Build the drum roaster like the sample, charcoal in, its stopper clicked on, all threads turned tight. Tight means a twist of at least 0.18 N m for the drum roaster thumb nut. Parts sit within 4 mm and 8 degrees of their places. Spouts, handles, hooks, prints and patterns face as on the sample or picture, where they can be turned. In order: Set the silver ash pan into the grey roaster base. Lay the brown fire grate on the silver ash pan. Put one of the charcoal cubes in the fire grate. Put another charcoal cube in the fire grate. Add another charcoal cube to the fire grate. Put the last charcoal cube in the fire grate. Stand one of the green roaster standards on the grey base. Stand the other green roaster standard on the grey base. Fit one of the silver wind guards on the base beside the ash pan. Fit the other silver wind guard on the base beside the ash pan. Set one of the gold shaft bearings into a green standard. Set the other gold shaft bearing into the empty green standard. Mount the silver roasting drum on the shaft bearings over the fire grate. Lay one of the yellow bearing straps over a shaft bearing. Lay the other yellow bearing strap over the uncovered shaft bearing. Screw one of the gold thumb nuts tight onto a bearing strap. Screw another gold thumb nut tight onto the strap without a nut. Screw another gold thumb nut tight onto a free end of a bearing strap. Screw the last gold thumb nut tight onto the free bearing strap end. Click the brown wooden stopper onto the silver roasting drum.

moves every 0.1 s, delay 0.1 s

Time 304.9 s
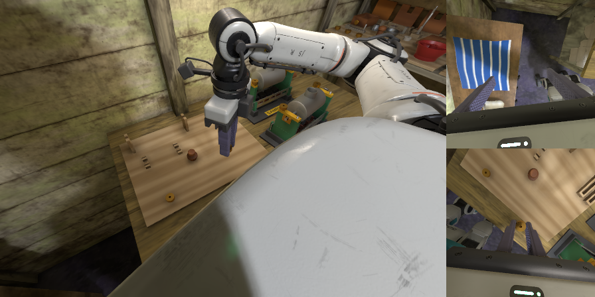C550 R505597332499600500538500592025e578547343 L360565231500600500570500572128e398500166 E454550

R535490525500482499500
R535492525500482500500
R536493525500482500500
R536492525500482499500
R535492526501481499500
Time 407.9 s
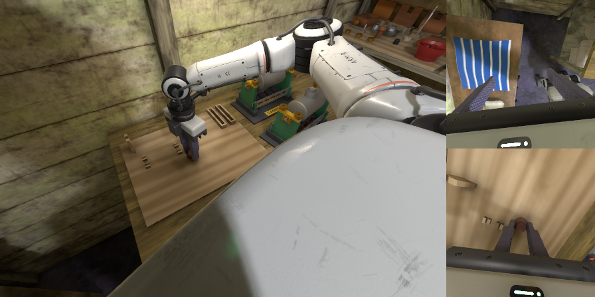C550 R474628350500600500572500431024e547542350 L360565231500600500570500572128e398500166 E454550

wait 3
R500498500
R500487500
R501473501
R508462503
R516457505
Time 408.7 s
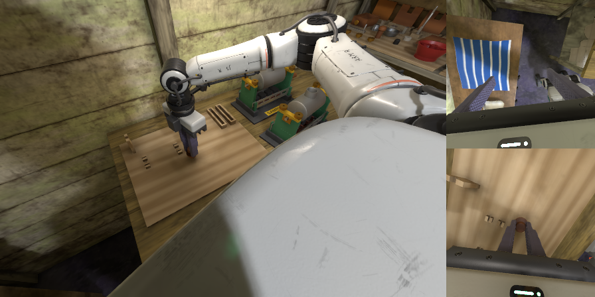C550 R474623350500600500572500431023e548540350 L360565231500600500570500572128e398500166 E454550

R528462510
R538470514500501500500e538488494
R544476516
R547480517499501499500
R547483518499502499500
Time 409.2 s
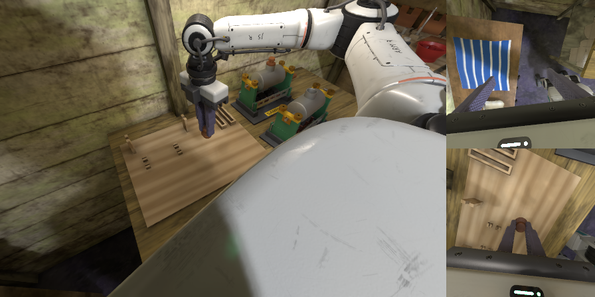C550 R491605356499600500571501430023e566534348 L360566231500600500570500572128e398500166 E454550

R547483518
R548484517500501499500
R547484517
R547484518500501499500
R547484518500502499500
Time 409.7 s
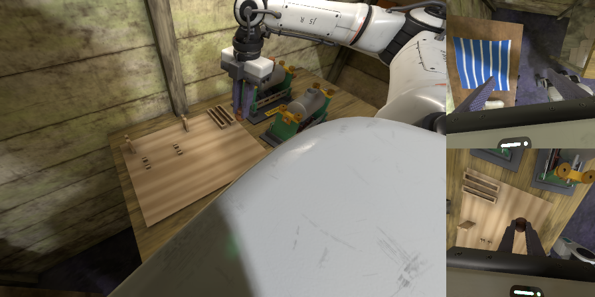C550 R517595365499600500570500428023e587536339 L360566231500600500570500572128e398500166 E454550

R548484517
R548484517501501499500
R547484518501502499500
R547484518
R547484518500501500500
